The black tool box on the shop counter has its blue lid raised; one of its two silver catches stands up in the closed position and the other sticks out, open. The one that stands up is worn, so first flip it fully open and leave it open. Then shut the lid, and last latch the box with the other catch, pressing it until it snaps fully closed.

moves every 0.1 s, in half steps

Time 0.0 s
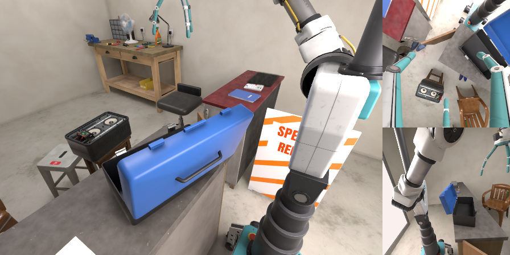C534 R486525459500600500445500416175t500404700i583548700m417548700e572478453

R501498496
B500504500
B499514500
B497527499
B496540499
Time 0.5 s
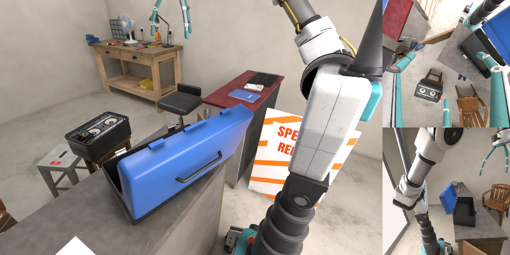C534 R484526454500600499445499416175t500404700i583548700m417548700e569478448

B495551499
B494559499
B493562499
B493562499
B494559500
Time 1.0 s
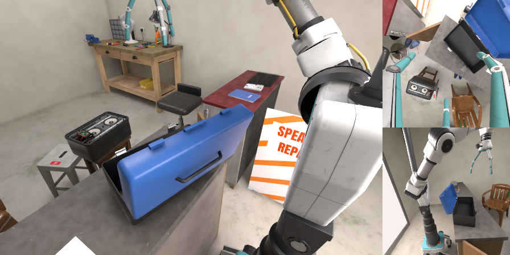C534 R467525422500600500445500417175t500404700i583548700m417548700e555478419

B495553500
B496544499
B496534499
B498522500
B499510500
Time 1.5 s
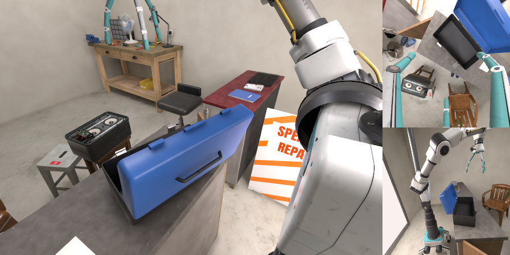C534 R459525405500600500445500417175t500404700i583548700m417548700e546478402

hold
hold
hold
hold
hold
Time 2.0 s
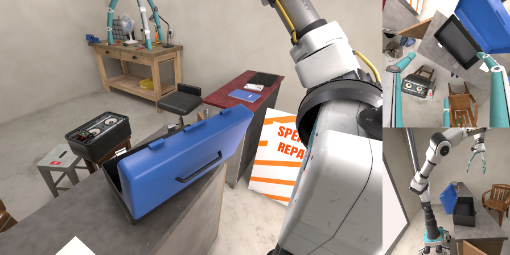C534 R460525408500600499445499417175t500404700i583548700m417548700e546478401

hold
hold
hold
hold
hold
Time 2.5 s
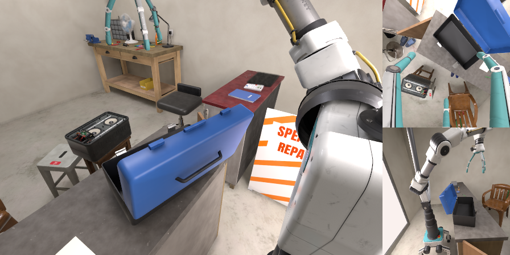C534 R459525407500600500445500417175t500404700i583548700m417548700e545478400

R508514498502490499500
R516532497502480501500
R527556498504466501500
R536574502504456501500
R543592504506444500500
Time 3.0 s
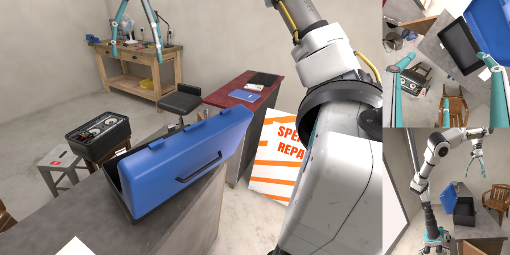C534 R464536407499600502463502407175t500404700i583548700m417548700e551480406

R547606503506436500500
R549612504508432500500e554560569
R551616503508430500500
R551616503509430502500
R551616503509430502500
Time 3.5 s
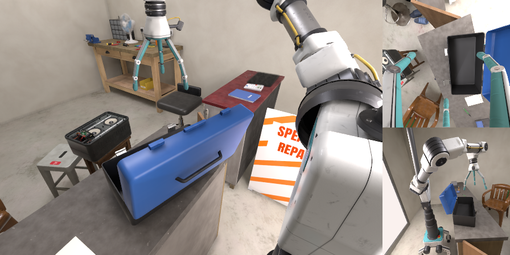C534 R474561410496600508514508401175t500404700i583548700m417548700e563491419

R551612501508430500500
R549610502508434500500e552556541
R545600503506440500500e548550534
R539584503506450500500
R532562501504460501500
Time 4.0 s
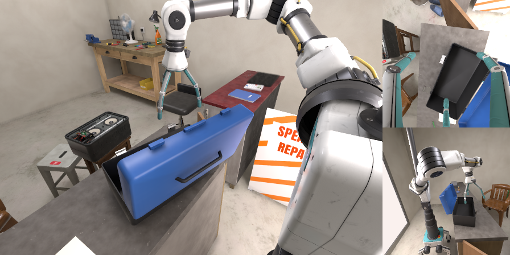C534 R484583411492599511556513418175t500404700i583548700m417548700e574502427

R521546500504472499500
R512526498502484499500
hold
hold
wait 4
R500496494
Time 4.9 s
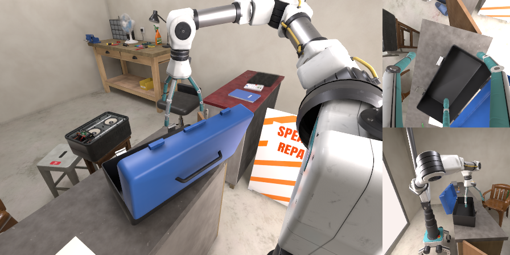C534 R486588411491599511564514425175t500404700i583548700m417548700e577505429

hold
R500496494
hold
R501496496
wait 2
Rt500517507i492496504m508495504
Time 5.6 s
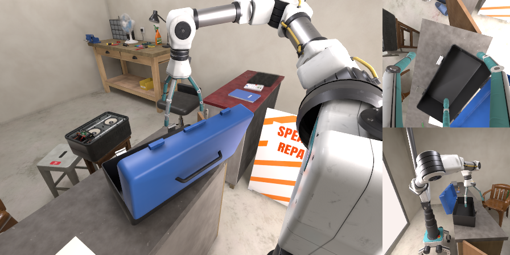C534 R486588411491599511564514425175t500404700i583548700m417548700e577505429

Rt500566515i475489510m523486510
Rt500609506i436469515m561464515
Rt500631477i425463509m571458509
Rt500602461i443471501m555468502
Rt500554470i474487497m525485498
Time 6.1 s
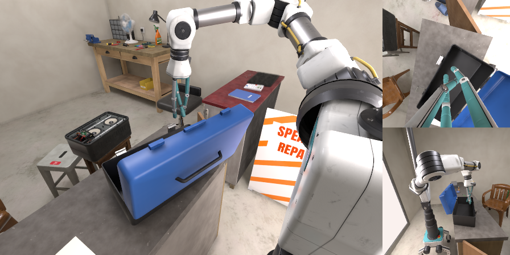C534 R486588411491599511564514425040t500557689i506510714m490505714e577505429

Rt500516489i490495498m510494498
Rt500499501i497498498m506498496
Rt500480512i499496484m503501485
Rt500449520i505496460m495506461
Rt500436519i514501441m486512442
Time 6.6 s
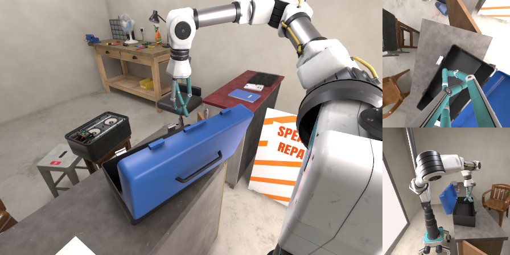C534 R486588411491599511564514425028t500549691i498506696m503494693e577505429

Rt500453509i513501456m484514453
Ri507504477
Rt500487502i506503495
Ri503501494
R501500498
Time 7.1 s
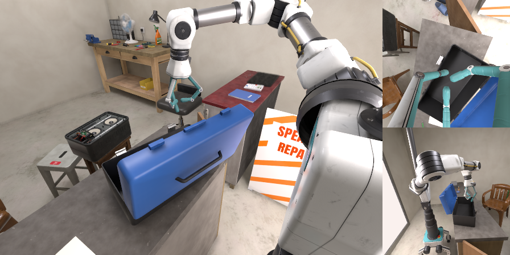C534 R486588411491599511564514425009t500500700i514508650m487508646e577505429

R498516499
R496540499
R492566502e489546518
R491580505e487554521
R489588505e485554519
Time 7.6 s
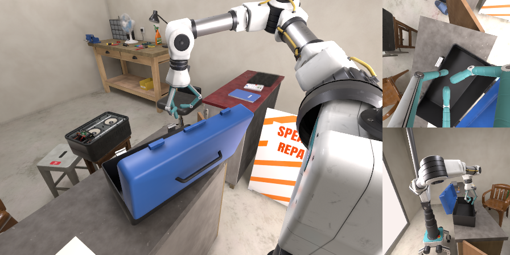C534 R485598412491599511564514425008t500500700i514508646m487508646e574511431

R489586505e483542513
R486572508e484530509
R483550513
R481526518
R479512521
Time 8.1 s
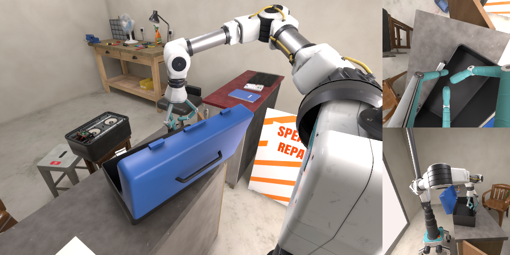C534 R481612415491599511564514424008t500500700i514508646m487508646e569517433

R478504523
R475502527
R475510528t500496501
R478518523
R484526517
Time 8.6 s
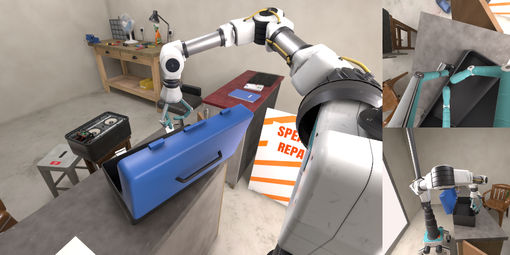C534 R476615420491599510564514424009t500501699i514508646m487508646e566519433

R490532509
R497532503
R499526498
R501520498
R501516498
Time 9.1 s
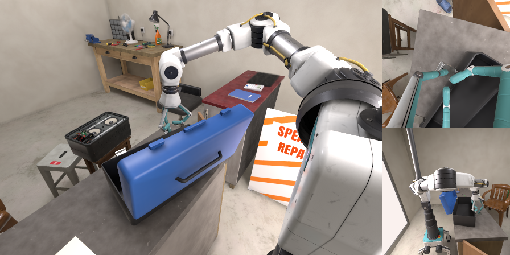C534 R475621422491599511564514425009t500499700i514508646m487508646e564522433

R501512498
hold
hold
R501486496498500499500
R503462495497500497500t500498502e508486498
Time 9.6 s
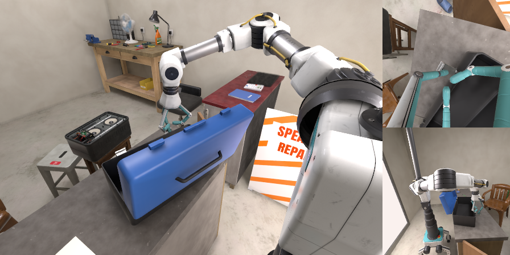C534 R475621422491599511564514425008t500499699i514508646m487508646e564522433

R503432495497500497500e513476496
R503410491497498497500t500501500e515468493
R506404479494500495500e512468492
R509408466494500494500
R515416439491500492500
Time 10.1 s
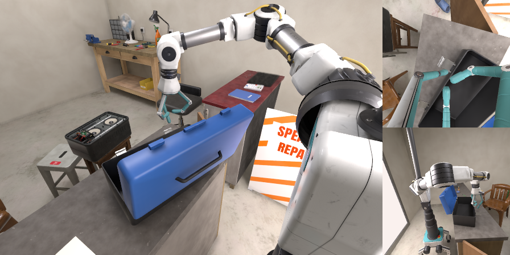C534 R476605419493600507564510424009t500499700i514508646m487508646e566515432

R523426416488500489500
R528434400488500487500
R528438393486500488500
R529442389486500488500
R529442389486500488500e485472486
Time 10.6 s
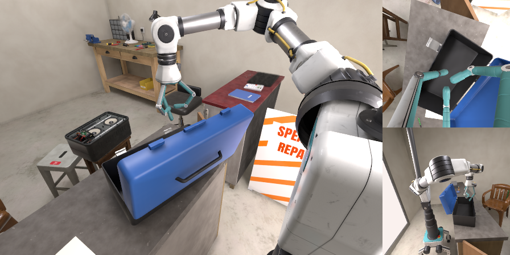C534 R482590399501600498565498424008t500499700i514508646m487508646e564509429

R529444389486500488500e483472484
R527444389486500488500e480472483
R528444391486500488500e480476483
R530444391484500488500e478480484
R529446395486500488500e478480484
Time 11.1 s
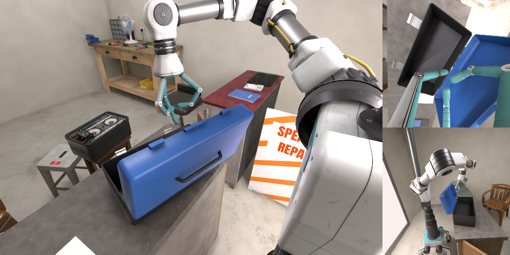C534 R488578375510599488564484425008t500499700i514508646m487508646e559502425

R527450402486500488500e478482484
R520458421489500491500
R516468441491500492500
R510480464
hold
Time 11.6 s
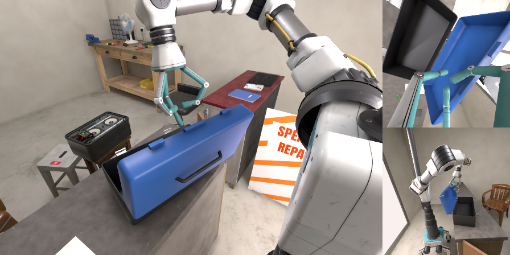C534 R493570358517597481563475426008t500499700i514508646m487508646e555498421

hold
hold
hold
Rt500491498
Rt500485502
Rt500480504
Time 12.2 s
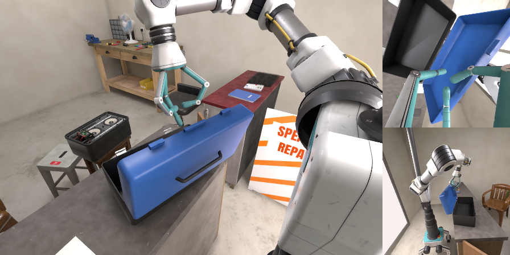C534 R493570358517597481563474426014t500491700i514508646m487508646e555498421

Rt500477504
Rt500481501
Rt500482500
Rt500482499
Rt500482499
